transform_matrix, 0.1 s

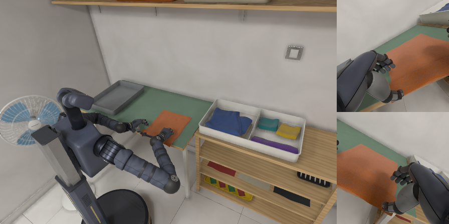R 504 -176 831, 37 25 -89, 91 11 41, 57, tips 15 10 125, 21 83 126, 4 83 125, -12 84 122, -28 86 109. L 482 9 830, 42 -15 -89, -91 -11 -41, 57, tips 15 -10 124, 21 -83 125, 4 -83 125, -13 -83 122, -28 -85 109. Base. Camera -283 -960 1880, 59 54 -60, 62 -78 -9
right matrix: -0.198 0.906 0.373 0.504 0.962 0.107 0.250 -0.176 0.187 0.409 -0.893 0.831; gripper: 0.057; thumb: 0.015 0.010 0.125; index: 0.021 0.083 0.126; middle: 0.004 0.083 0.125; ring: -0.012 0.084 0.122; little: -0.028 0.086 0.109
left matrix: 0.034 -0.905 0.424 0.482 -0.982 -0.109 -0.154 0.009 0.186 -0.411 -0.892 0.830; gripper: 0.057; thumb: 0.015 -0.010 0.124; index: 0.021 -0.083 0.125; middle: 0.004 -0.083 0.125; ring: -0.013 -0.083 0.122; little: -0.028 -0.085 0.109
base: 0.000 0.000 0.000

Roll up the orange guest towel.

right matrix: -0.235 0.830 0.506 0.487 0.956 0.102 0.277 -0.178 0.178 0.548 -0.817 0.828
left matrix: -0.003 -0.831 0.557 0.465 -0.984 -0.097 -0.151 0.007 0.180 -0.548 -0.817 0.827; thumb: 0.015 -0.011 0.124
